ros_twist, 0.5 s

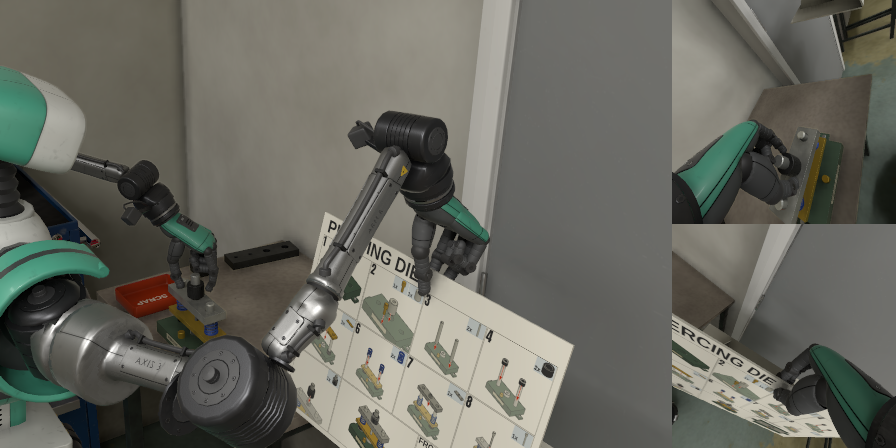R 443 -439 403, -18 -1 -98, 98 2 -18, 0, tips 16 39 124, 25 50 126, 7 51 124, -10 43 56, -22 42 51. L 416 164 132, -1 1 -100, -74 67 1, 24, tips 15 -20 124, 15 -74 126, 6 -43 74, -10 -41 66, -22 -39 59. Base. Camera -213 -1112 907, 55 73 -42, 81 -58 4

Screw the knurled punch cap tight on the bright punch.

right_twist: {linear: {x: 0.000, y: 0.000, z: 0.000}, angular: {x: 0.00, y: 0.00, z: 0.00}}
right_gripper: {position: 0.000}
right_thumb: {thumb_x: 0.000, thumb_y: 0.000, thumb_z: 0.000}
right_index: {index_x: 0.000, index_y: 0.000, index_z: 0.000}
right_middle: {middle_x: 0.000, middle_y: 0.000, middle_z: 0.000}
right_ring: {ring_x: 0.000, ring_y: 0.000, ring_z: 0.000}
right_little: {little_x: 0.000, little_y: 0.000, little_z: 0.000}
left_twist: {linear: {x: 0.002, y: 0.003, z: 0.001}, angular: {x: 0.01, y: -0.04, z: 1.84}}
left_gripper: {position: 0.020}
left_thumb: {thumb_x: -0.001, thumb_y: -0.009, thumb_z: 0.000}
left_index: {index_x: 0.001, index_y: 0.009, index_z: 0.000}
left_middle: {middle_x: 0.000, middle_y: 0.000, middle_z: 0.000}
left_ring: {ring_x: 0.000, ring_y: 0.000, ring_z: 0.000}
left_little: {little_x: 0.000, little_y: 0.000, little_z: 0.000}
cmd_vel: {linear: {x: 0.000, y: 0.000}, angular: {z: 0.000}}
